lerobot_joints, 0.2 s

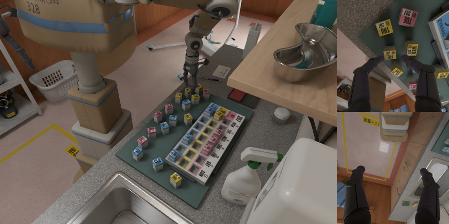R joints 116 -6 -89 99 -84 25 107, 282 -13 1275, 0 0 -100, 0 100 0, 126, tips 0 -74 146, 0 74 147. L joints 91 99 137 116 47 -19 -76, -151 465 991, 1 1 -100, 74 68 1, 39, tips 0 28 146, 0 -28 147. Torso joints 741. Base. Camera 671 660 1640, -67 -25 -70, -35 94 1
{"right_j1.pos": 116.2, "right_j2.pos": -5.8, "right_j3.pos": -89.0, "right_j4.pos": 99.5, "right_j5.pos": -83.6, "right_j6.pos": 25.4, "right_j7.pos": 106.9, "right_grip.pos": 100, "right_thumb_x.pos": 0.0, "right_thumb_y.pos": -74.4, "right_thumb_z.pos": 146.1, "right_index_x.pos": 0.0, "right_index_y.pos": 73.6, "right_index_z.pos": 146.7, "left_j1.pos": 90.7, "left_j2.pos": 99.5, "left_j3.pos": 136.6, "left_j4.pos": 116.2, "left_j5.pos": 46.6, "left_j6.pos": -19.2, "left_j7.pos": -75.6, "left_grip.pos": 31, "left_thumb_x.pos": 0.0, "left_thumb_y.pos": 28.1, "left_thumb_z.pos": 146.0, "left_index_x.pos": 0.0, "left_index_y.pos": -27.6, "left_index_z.pos": 146.5, "t1.pos": 741.2, "forward.pos": 0.0, "left.pos": 0.0, "turn_left.pos": 0.0}

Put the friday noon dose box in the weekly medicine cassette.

{"right_j1.pos": 116.1, "right_j2.pos": -5.9, "right_j3.pos": -89.1, "right_j4.pos": 99.4, "right_j5.pos": -83.6, "right_j6.pos": 25.3, "right_j7.pos": 107.0, "right_grip.pos": 100, "right_thumb_x.pos": 0.0, "right_thumb_y.pos": -74.4, "right_thumb_z.pos": 146.1, "right_index_x.pos": 0.0, "right_index_y.pos": 73.6, "right_index_z.pos": 146.7, "left_j1.pos": 92.2, "left_j2.pos": 101.0, "left_j3.pos": 135.9, "left_j4.pos": 115.8, "left_j5.pos": 45.1, "left_j6.pos": -19.6, "left_j7.pos": -73.8, "left_grip.pos": 31, "left_thumb_x.pos": 0.0, "left_thumb_y.pos": 27.4, "left_thumb_z.pos": 146.0, "left_index_x.pos": 0.0, "left_index_y.pos": -27.8, "left_index_z.pos": 146.5, "t1.pos": 741.6, "forward.pos": -0.1, "left.pos": 0.0, "turn_left.pos": 0.0}
